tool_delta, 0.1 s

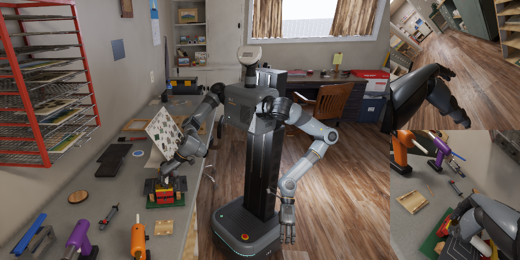R -146 702 944, 0 100 -1, -98 0 -19, 15, tips 17 30 123, 25 60 124, 6 64 125, -13 41 59. L 387 935 869, 0 100 1, 18 -1 98, 96, tips 17 13 122, 29 -106 123, 6 -107 125, -18 -107 121. Base. Camera 1568, -2 41 91, 100 4 0

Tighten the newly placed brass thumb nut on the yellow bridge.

R499499498500500535485t503529488i499485494m500482492r500501499 L500500499500500500500 B500500500
